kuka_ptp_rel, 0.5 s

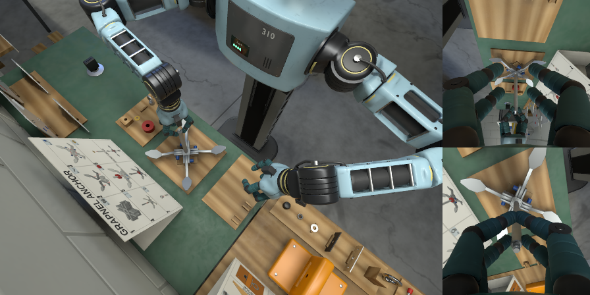R joints 85 36 -87 118 -94 92 104, 380 -76 207, 0 1 -100, -93 37 0, 0, tips 19 -5 129, 19 5 130, -19 13 131, -19 -13 130. L joints 63 85 -64 129 -73 71 44, 369 217 238, 3 -46 -89, 100 7 0, 30, tips 18 23 131, 19 -23 131, -19 -24 131, -19 23 131. Torso joints 760. Base. Camera 561 230 843, -31 -22 -92, -63 77 3

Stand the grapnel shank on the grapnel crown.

R: PTP_REL {A1 -1.48, A2 -2.23, A3 1.22, A4 0.40, A5 -0.96, A6 1.52, A7 45.48}
L: PTP_REL {A1 0.00, A2 -0.05, A3 0.00, A4 -0.03, A5 -0.03, A6 0.02, A7 0.03}
